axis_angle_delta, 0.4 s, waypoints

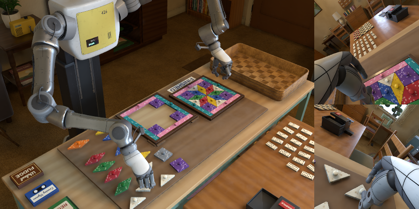R 791 -309 41, 5 7 -100, 98 -17 4, 11, tips 17 32 122, 18 70 123, 7 47 80, -10 44 71. L 616 368 142, 0 0 -100, -100 -9 0, 11, tips 17 -32 122, 18 -70 124, 7 -47 80, -11 -44 71. Base. Camera 1460 -905 1092, -57 56 -60, 70 71 0

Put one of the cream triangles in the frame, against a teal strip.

right position: -0.2 0.0 -1.4; gripper: 0.4; thumb: 0.1 0.6 0.0; index: 0.1 -0.6 0.0; middle: 0.0 0.0 0.0; ring: 0.0 0.0 0.0
left position: 0.0 0.0 0.0; gripper: 1.1; thumb: 0.0 0.0 0.0; index: 0.0 0.0 0.0; middle: 0.0 0.0 0.0; ring: 0.0 0.0 0.0
base: 0.0 0.0 0.0
